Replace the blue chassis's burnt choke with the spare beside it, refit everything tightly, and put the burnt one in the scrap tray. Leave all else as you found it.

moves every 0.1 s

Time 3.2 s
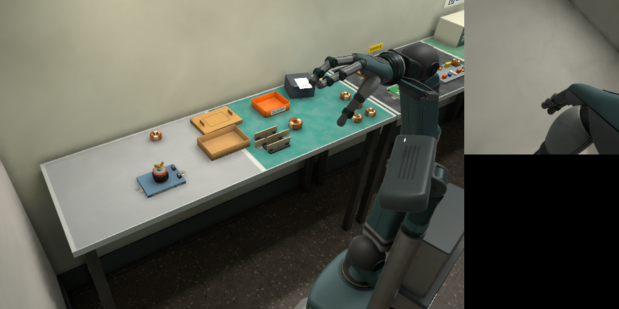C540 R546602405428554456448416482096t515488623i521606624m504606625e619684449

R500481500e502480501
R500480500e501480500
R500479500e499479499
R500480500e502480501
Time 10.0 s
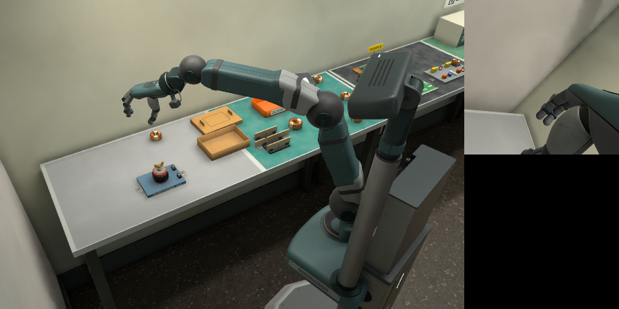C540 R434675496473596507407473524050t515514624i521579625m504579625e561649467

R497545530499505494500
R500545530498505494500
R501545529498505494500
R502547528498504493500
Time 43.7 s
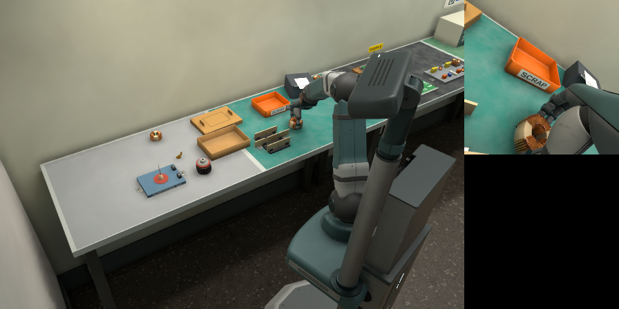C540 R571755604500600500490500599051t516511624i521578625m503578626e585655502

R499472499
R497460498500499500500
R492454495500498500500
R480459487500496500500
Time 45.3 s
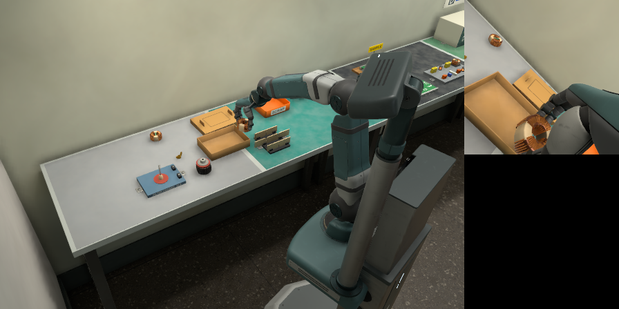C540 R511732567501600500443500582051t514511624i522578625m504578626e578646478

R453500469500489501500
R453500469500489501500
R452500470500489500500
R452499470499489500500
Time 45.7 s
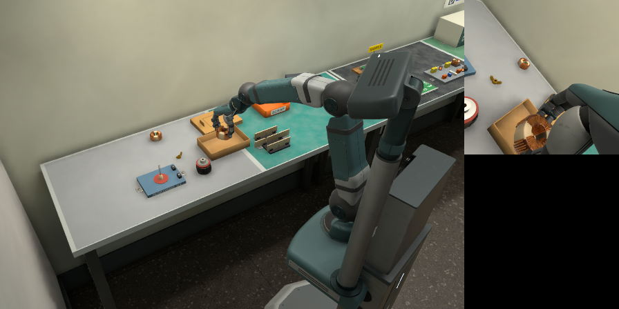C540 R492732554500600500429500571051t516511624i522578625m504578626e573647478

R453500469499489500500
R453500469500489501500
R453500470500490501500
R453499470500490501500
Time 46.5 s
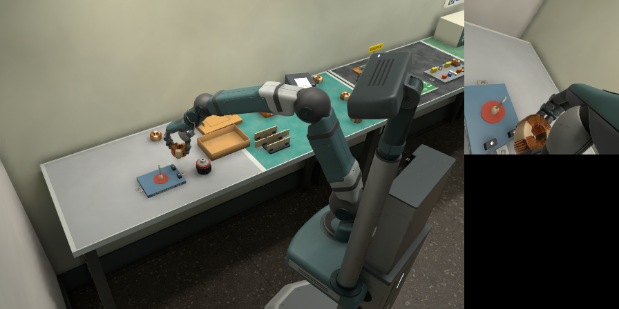C540 R452732530500600500411500547051t516511625i522578625m504578626e555653479

R456500470500492501500
R463502475500494500500
R472503481500495500500
R484502489
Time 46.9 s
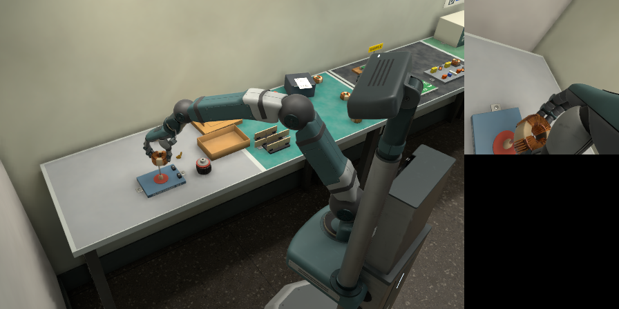C540 R437733520501600500408501538051t516511625i522578625m504578626e545659479

hold
hold
R501499499500500501500
hold
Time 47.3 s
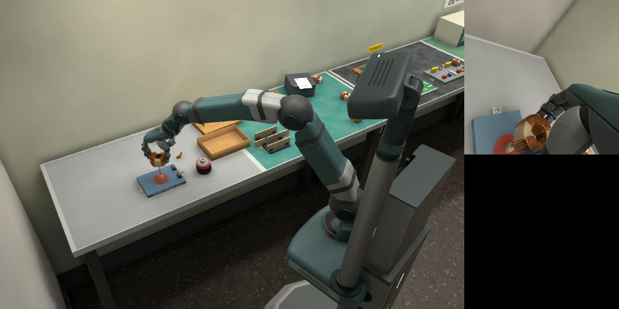C540 R437733520500600500408500538051t516511625i522578625m504578626e544659479

hold
R500499500
hold
R500504500
R499513501
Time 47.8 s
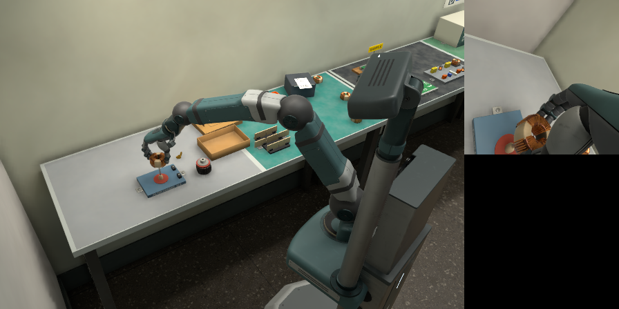C540 R437735520500600500408500538051t516511625i522578625m504578626e544659479

R499522501
R499528501
R500528500
R500523500
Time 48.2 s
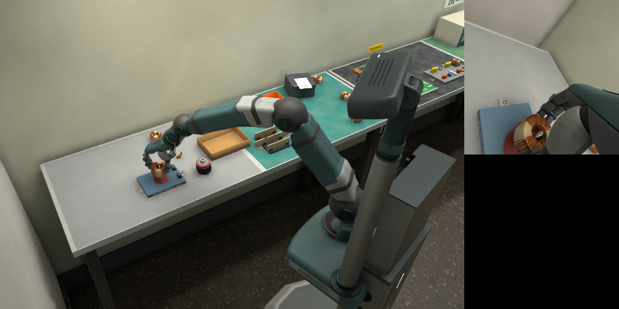C540 R436747520500600500408500538051t516511625i522578625m504578626e541662480

R501518500
R501513500
R500508500
R500505500
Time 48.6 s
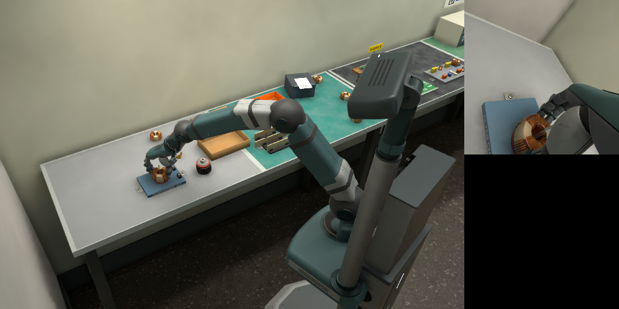C540 R436752520500600500408500538051t516511625i522578625m504578626e539664481

R500503500
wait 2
R501501500t501515499i499492499m500494499
Rt499500500i500499500m500499500
Rt500498500i500502500m500502500
Rt500497500i500504500m500504500
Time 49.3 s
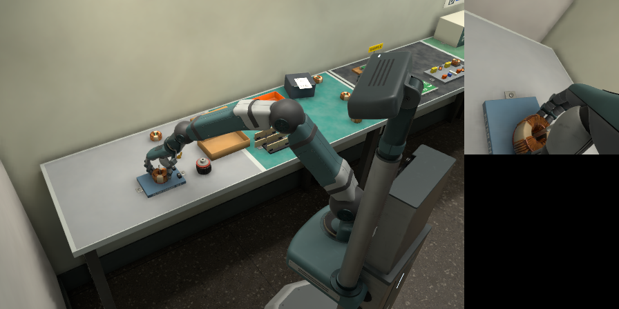C540 R436753520500600500408500538056t515509625i522580625m504579626e539664481

Rt500493500i500510500m500511500
Ri500509500
Rt500497500m500506500
Rt500501500i499501500
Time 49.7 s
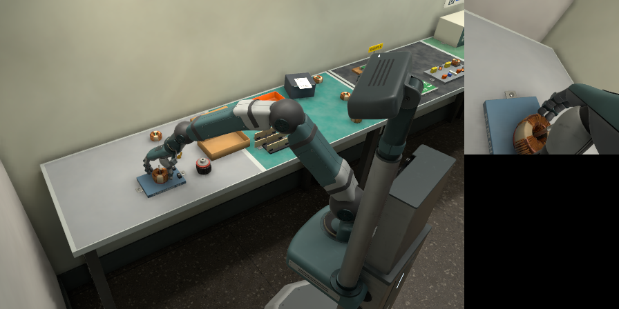C540 R436753520500600500408500538070t515503625i522589625m504589626e539664481

R500491500
R500475500
R503461501
R507453503500501500500
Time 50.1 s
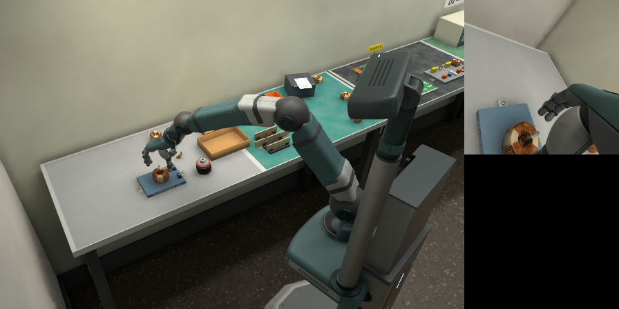C540 R437741520500600500408500539069t515505625i521588625m504589626e542661480

R519460508500503500500
R536478514500505500500
R548492519500507499500
R551498520500508499500
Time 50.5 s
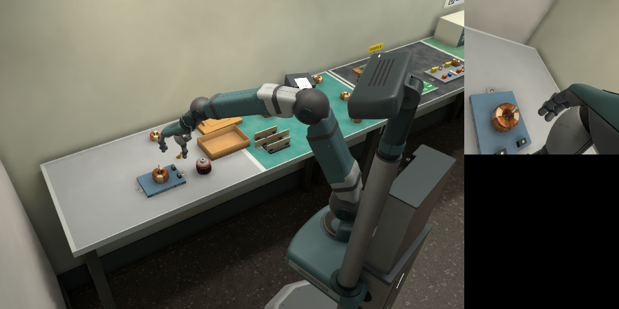C540 R454732526500600500411500546069t515505625i521588625m504589626e554654478

R551502521500508500500
R551507521500508499500
R542515518500507499500
R527523512500505499500
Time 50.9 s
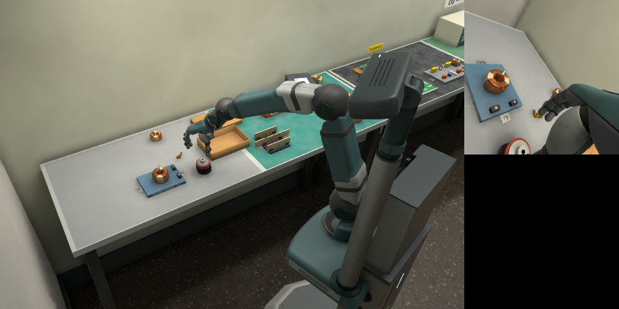C540 R473736533499600500417499556069t515505625i521588625m504589626e566649476

R514521507
R506510504
R502502502
hold
hold
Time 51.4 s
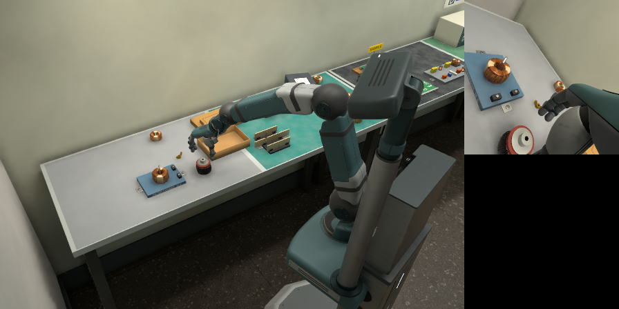C540 R475741535500600500417500556069t515505625i521588625m504589626e566649477

R500508500t500502500i500499500m500499500
R499517500t500510500i500493500m500496499
R499520500t500503500i500498500m500499499
R500518500t500513499i500491499m500495499
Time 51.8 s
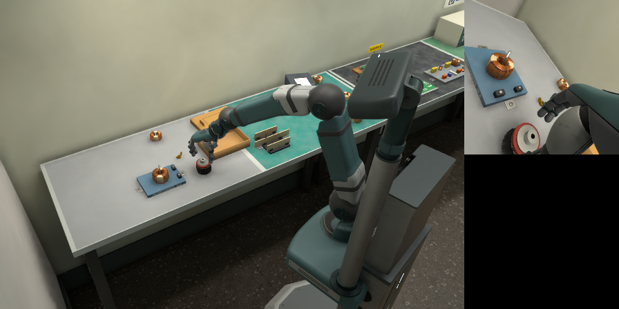C540 R475746535500600500417500556059t515511625i521584626m504586625e564650478

R501514499t500498500i500501500m500499501
R500511500m500499501
R500508500
R500506500
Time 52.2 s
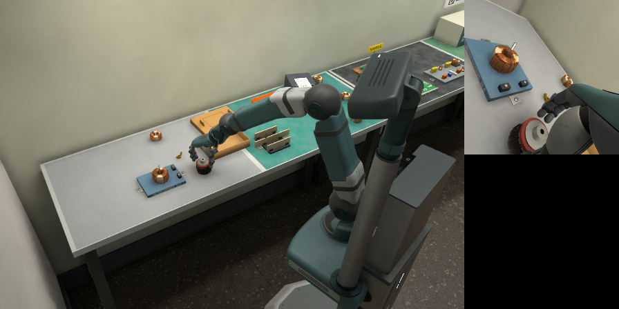C540 R475752535500600500417500556060t515510625i521584626m504585626e562651479

hold
hold
hold
Rt500504500i500495500m500495500
hold
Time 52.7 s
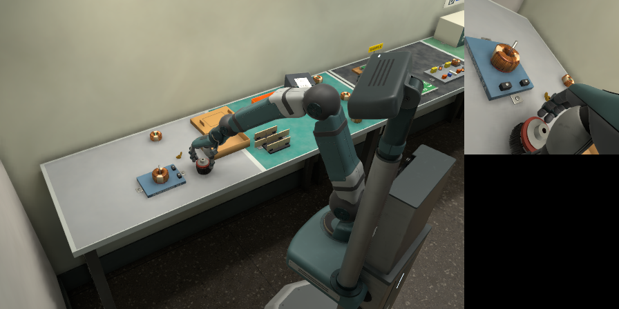C540 R475752535500600500417500556060t515509625i521584626m504584626e561651480

Rm500494500
Rt500504500i500495500m500494500
Ri500495500m500494500
Rt500504500i500495500m500494500
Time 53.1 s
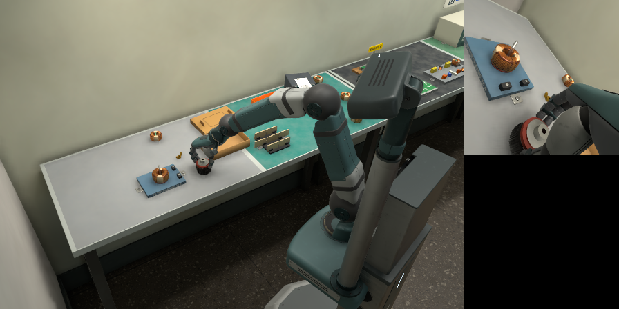C540 R475752535500600500417500556048t515514625i521577626m504577626e561651480

Rt500499500i500495500m500499500
Rt500503499i500498499m500498499
Rt500509499i500496499m500497499
Rt501515498i500494499m500495499
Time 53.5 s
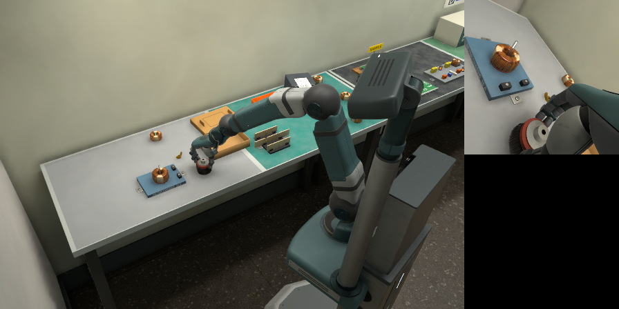C540 R475752535500600500417500556047t515514624i521575625m504576626e561651480

Ri500493499m500495499
Rt501514498i500491499m500493498
hold
hold
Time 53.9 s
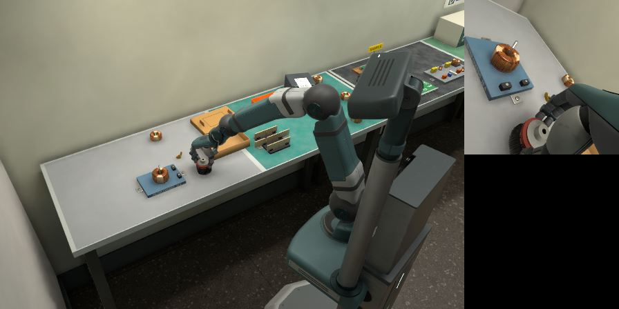C540 R475752535500600500417500556045t516515624i521575625m504575625e561651480

R500497500
R500494500
R500485500
R499477499
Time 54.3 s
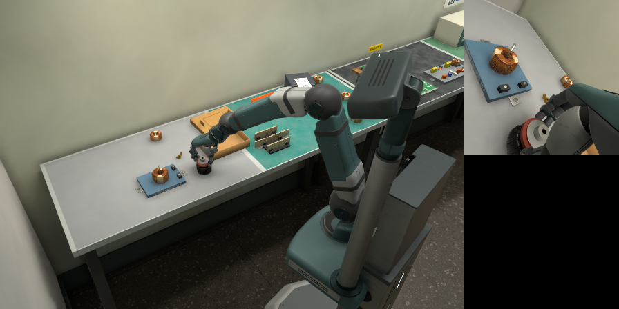C540 R475749535500600500417500556045t516515624i521575625m504575625e563650479

R492469496500499500500
R482466493500497500500
R470476488500495500500
R460488484500493500500
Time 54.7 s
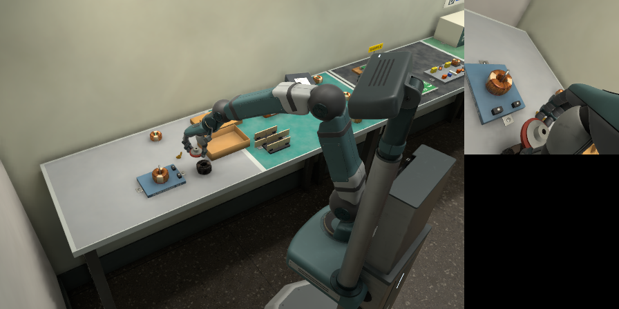C540 R467737532500600500415500553045t516515624i521575625m504575625e563650477

R456496482500493500500
R456499482500493500500
R456500481500493501500
R457503482500494501500
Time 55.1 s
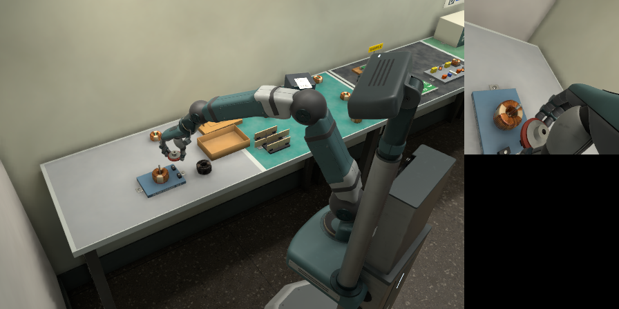C540 R448736524501600500410501543045t516515624i521575625m504575625e551655479

R466507485500495501500
R476509489500497501500
R488506494
hold
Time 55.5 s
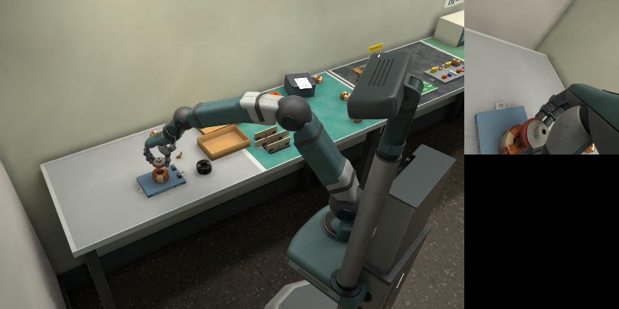C540 R437739520500600500408500539045t516515624i521575625m504575625e543660480

hold
R500499499
hold
hold
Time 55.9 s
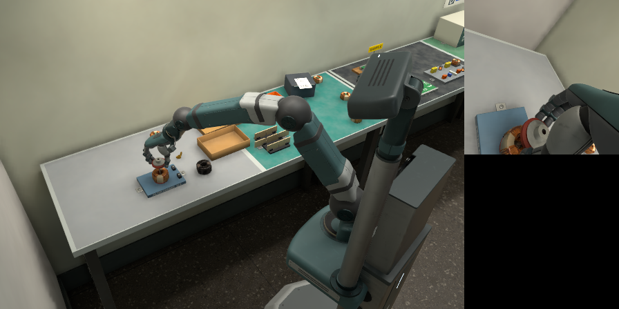C540 R437739519500600500408500539045t516515624i521575625m504575625e543660480

hold
R499500501
R499502501
R500504500
R500505500
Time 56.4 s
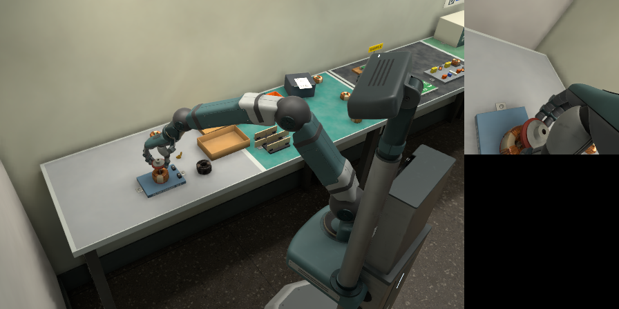C540 R436740520500600500408500539045t516515624i521575625m504575625e543661480

R500505500
R500505500
R500504500
R500504500
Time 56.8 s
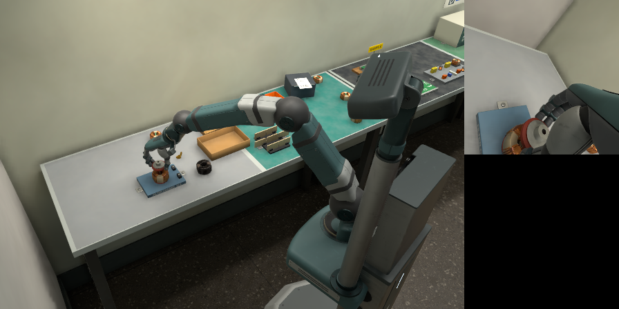C540 R436742520500600500408500539045t516515624i521575625m504575625e542661480

R500505500
R500505500
R500505500
R501505500
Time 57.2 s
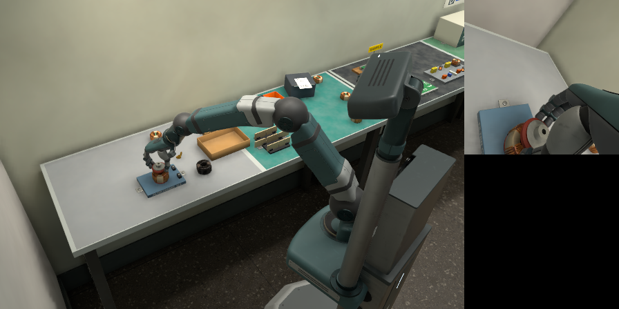C540 R436745520500600500408500539045t516515624i521575625m504575625e541662480

R501505500
R500505500
R500505500
R500505500
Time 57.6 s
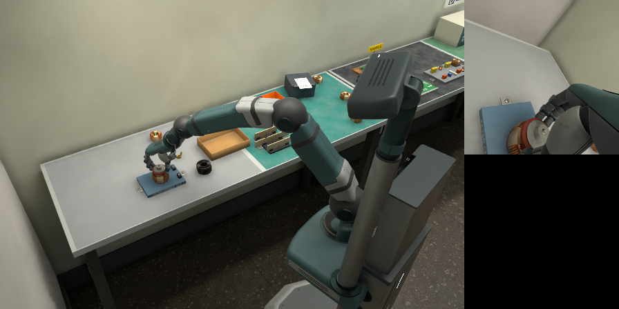C540 R436747520500600500408500539045t516515624i521575625m504575625e541662481

R500504500
R500503500
Rt500514498i499491498m501494499
hold
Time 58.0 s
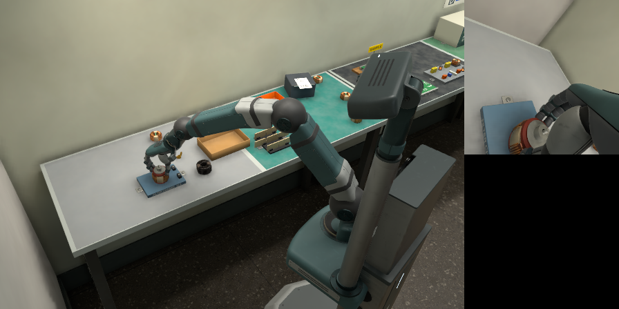C540 R436748520500600500408500539044t515515624i521574625m504575625e540663481

hold
R500500500t500507499i500496499m500497499
Rt501500500i501500500m499500500
Rt500498500i500502500m500502500
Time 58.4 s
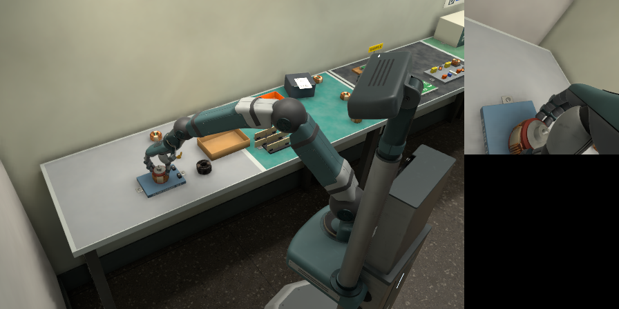C540 R436748520500600500408500539047t515514624i521575625m504576626e540663481

Rt500496500i500504500m500504500
Rt500494500i500508500m500508500
Rt500496500
Rt500499500m500504500
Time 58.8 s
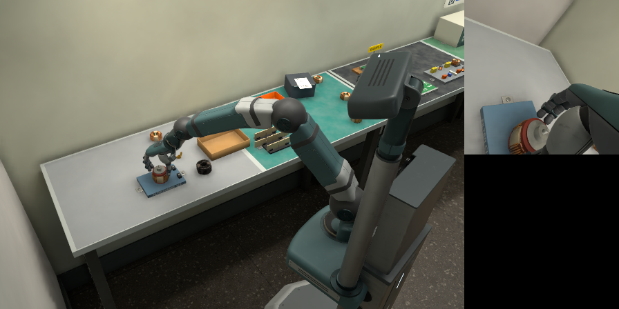C540 R436748520500600500408500539059t515509624i521583625m504583626e540663481

Rt500501500
R500492500
R500477500
R503466506
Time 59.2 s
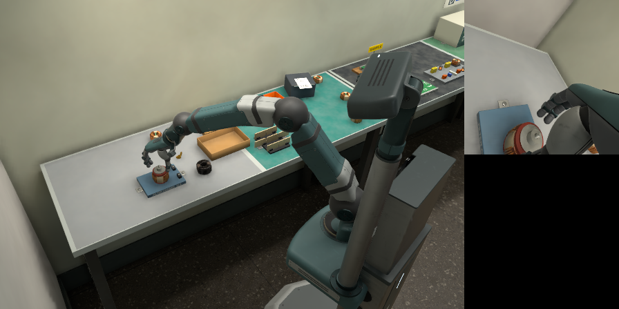C540 R436742520500600500408500539058t515510624i522583625m504583626e541662480

R507464517500503500500
R512472530500506500500
R516488541500507499500
R518499547500508499500
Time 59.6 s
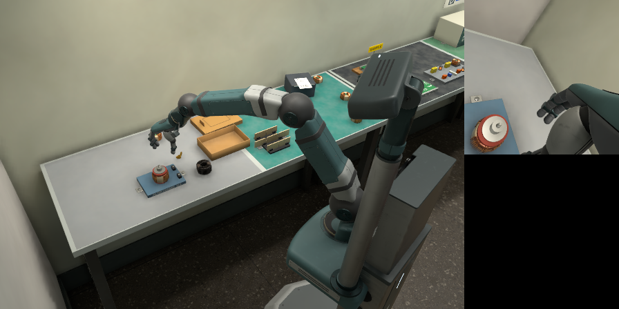C540 R442733534500600500412500547058t515510624i522583625m504583626e545660483

R519504550500509500500
R519514546500508500500
R515527537500507500500
R510535526
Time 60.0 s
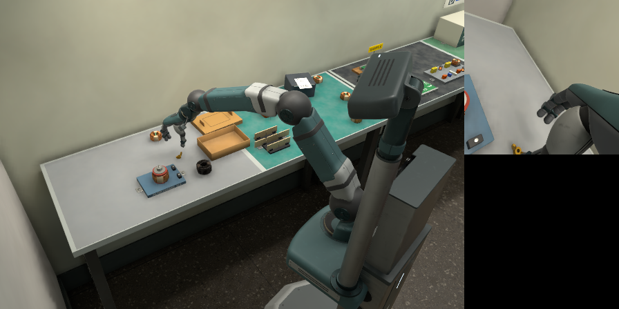C540 R449741551500600499418501557058t515510624i522583625m504583626e545663490

R506534513501502500500
R503524505
R501511502
hold
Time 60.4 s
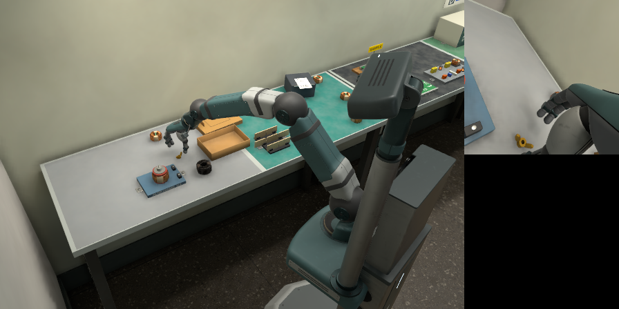C540 R450750554500600500418500557058t515510624i522583625m504583626e543665493

hold
hold
R500503500t500512500i500488500m500488500
R501507500
R501510500t500512500i500488500m500488500
